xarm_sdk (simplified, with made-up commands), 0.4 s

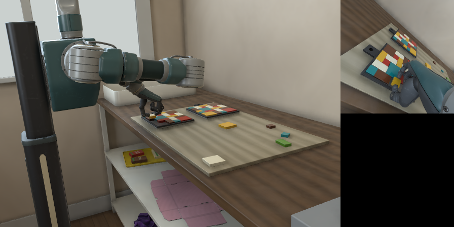R 360 147 41, 0 0 -100, 100 -5 0, 11, tips 19 29 107, 18 64 108, 7 45 63, -10 43 56, -22 42 51. Base. Camera -97 -1101 400, 38 89 -25, 91 -41 -7
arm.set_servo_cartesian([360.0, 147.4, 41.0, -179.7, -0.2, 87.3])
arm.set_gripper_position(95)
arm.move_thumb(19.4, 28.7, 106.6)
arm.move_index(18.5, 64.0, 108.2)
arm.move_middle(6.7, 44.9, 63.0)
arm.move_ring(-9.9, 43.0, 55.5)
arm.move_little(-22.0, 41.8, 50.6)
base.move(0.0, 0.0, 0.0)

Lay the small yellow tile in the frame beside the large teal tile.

arm.set_servo_cartesian([360.0, 147.5, 36.1, -179.8, -3.0, 87.8])
arm.set_gripper_position(0)
arm.move_thumb(19.7, 36.8, 102.7)
arm.move_index(19.7, 55.0, 104.0)
arm.move_middle(6.7, 45.0, 63.0)
arm.move_ring(-10.0, 43.2, 55.1)
arm.move_little(-21.4, 41.3, 51.0)
base.move(-0.1, -0.2, 0.0)
